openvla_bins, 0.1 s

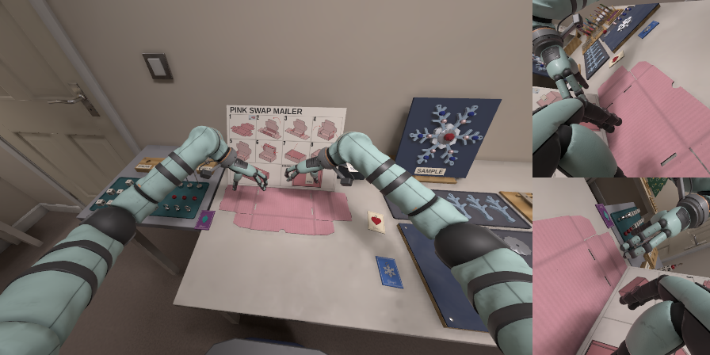R 123 7 611, 0 48 88, -99 -11 6, 81, tips 13 -10 103, 18 86 105, 4 90 105. L -56 34 590, 5 72 69, -100 4 4, 81, tips 12 10 103, 18 -88 105, 3 -89 105. Base. Camera 534, -2 -71 -71

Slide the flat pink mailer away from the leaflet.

119 132 138 131 126 122 255 128 128 128 128 128 128 128 128 128 135 136 135 131 129 132 255 128 128 128 128 128 128 128 128 128 128 128 128
